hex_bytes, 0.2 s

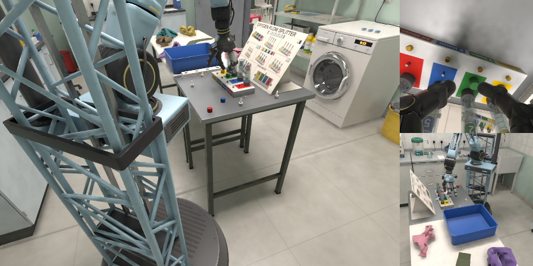R 121 389 1094, 12 98 15, -59 -5 81, 34, tips 0 -29 175, 30 114 166, 0 28 177, -30 111 167. Base. Camera 1290, -3 60 80, 100 5 0

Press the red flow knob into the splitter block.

9E66BA7427E98FC740C4380080080080083E7CF80080280D8008547BE800800800
